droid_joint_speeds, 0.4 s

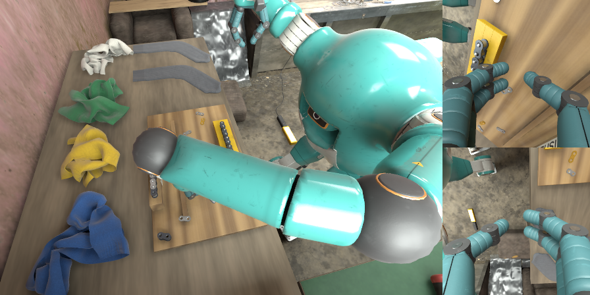R joints 154 94 -65 130 141 -110 91, 289 -231 229, 0 0 -100, 99 -17 0, 18, tips 0 -18 145, 12 17 146, -12 17 147. L joints 140 51 -101 75 -44 91 64, 520 78 63, -39 -13 -91, 88 24 -41, 18, tips 0 18 146, 12 -17 147, -12 -18 147. Torso joints 293. Base. Camera 601 334 550, -23 -57 -79, -93 38 1

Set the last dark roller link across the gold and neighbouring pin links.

[0.00, 0.00, 0.00, 0.00, 0.00, 0.00, 0.00, 0.86, 0.000, 0.000, 0.000, 0.000, 0.000, 0.000, 0.000, 0.000, 0.000, 0.15, -0.04, -0.35, -0.42, -0.33, -0.35, 0.90, 0.84, 0.000, 0.000, 0.000, 0.000, -0.001, -0.002, 0.000, 0.000, 0.000, 0.000, 0.000, 0.000, 0.000]
